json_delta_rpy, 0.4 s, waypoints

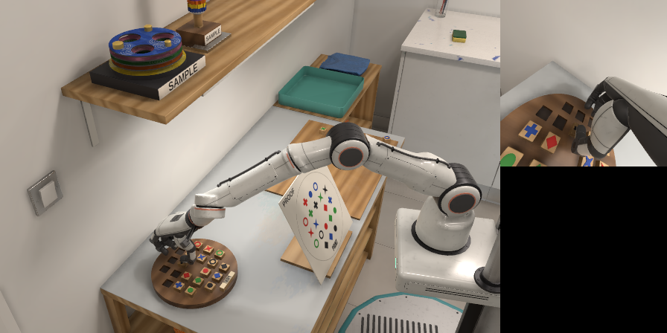R 859 165 792, 1 1 -100, 97 -26 1, 28, tips 23 32 153, 23 101 157, 9 62 105, -14 57 94, -30 55 84. Base. Camera 368 1173 1971, 18 -78 -60, -98 -22 -2

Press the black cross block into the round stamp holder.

{"arm": {"position": {"x": -5.4, "y": -2.8, "z": -26.3}, "rotation": {"roll": -0.4, "pitch": 0.0, "yaw": -0.4}, "grip": 0.21, "thumb": {"thumb_x": 0.7, "thumb_y": 0.1, "thumb_z": 2.8}, "index": {"index_x": -0.1, "index_y": 0.0, "index_z": -0.1}, "middle": {"middle_x": 0.0, "middle_y": 0.0, "middle_z": 0.1}, "ring": {"ring_x": -0.1, "ring_y": 0.0, "ring_z": -0.6}, "little": {"little_x": 0.7, "little_y": 0.4, "little_z": -0.3}}}
